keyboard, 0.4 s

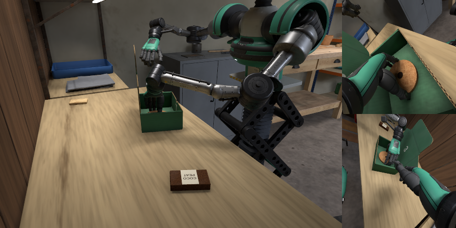R -84 232 1121, 0 100 -2, -27 -2 -96, 0, tips 64 95 80, 23 70 100, 5 72 106, -13 68 100, -30 60 86. L -58 382 869, -1 100 1, 16 1 -99, 96, tips 15 15 121, 21 -103 125, 4 -104 126, -13 -99 122, -28 -100 105. Base. Camera 1241, 0 40 92, 100 1 0

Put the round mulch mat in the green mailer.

L> d1 s1 thumb 1 18 -4 index 1 -15 -4 middle 0 -8 0 ring 0 -3 0 little 0 -2 -1
